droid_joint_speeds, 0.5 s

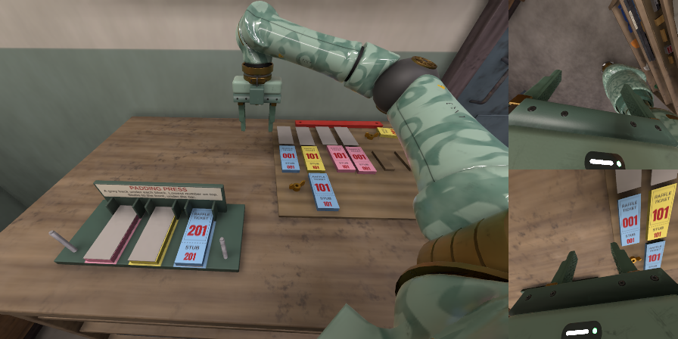R joints 117 52 -87 86 143 -129 121, 570 -336 127, 0 0 -100, -63 -77 0, 62. L joints -33 76 64 139 147 -136 89, 320 404 58, 0 0 -100, 0 -100 0, 110. Torso joints 195. Base. Head -37 41. Camera 200 -50 385, 60 -45 -66, -60 -80 0

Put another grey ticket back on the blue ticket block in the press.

[-0.12, 0.01, 0.14, -0.76, -0.21, -0.11, -0.74, 0.44, 0.00, 0.00, 0.00, 0.00, 0.00, 0.00, 0.00, 0.00, 0.000, 0.000, 0.000, 0.000, 0.00, 0.00]
